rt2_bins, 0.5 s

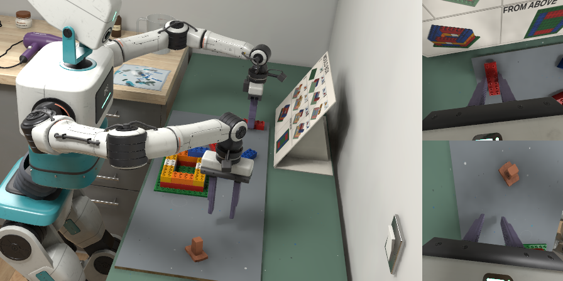R 516 -205 60, 0 0 -100, -99 17 0, 48. L 582 387 28, 0 0 -100, -3 -100 0, 30. Base. Camera 517 -1508 1024, -3 87 -50, 99 9 9

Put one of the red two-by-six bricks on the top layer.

0 128 128 128 128 128 128 159 121 110 156 128 128 109 214 128 128 128
